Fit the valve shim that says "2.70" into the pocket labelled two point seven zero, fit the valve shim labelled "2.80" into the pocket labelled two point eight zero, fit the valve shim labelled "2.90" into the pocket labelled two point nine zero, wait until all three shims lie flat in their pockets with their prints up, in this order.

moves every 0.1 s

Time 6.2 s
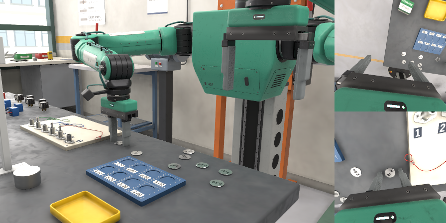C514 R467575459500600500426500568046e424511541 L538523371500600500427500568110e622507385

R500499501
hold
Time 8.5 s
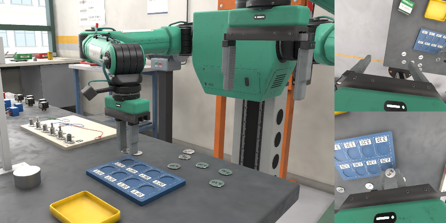C514 R478568421500600501426500568029e441508507 L538523371500600500427500568110e622507385

R501506495
R500505500
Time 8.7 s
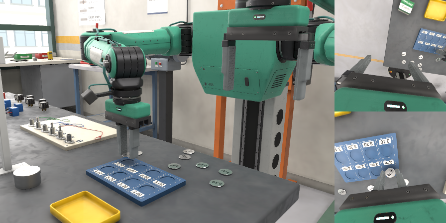C514 R478570420500600500426500568029e442509506 L538523371500600500427500568110e622507385

R500503501
R500502501
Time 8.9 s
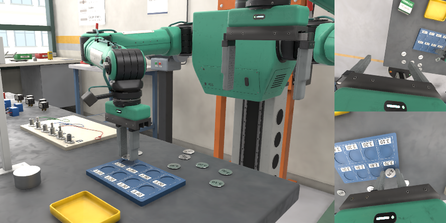C514 R478571420500600500426500568029e442509506 L538523371500600500427500568110e622507385

hold
hold
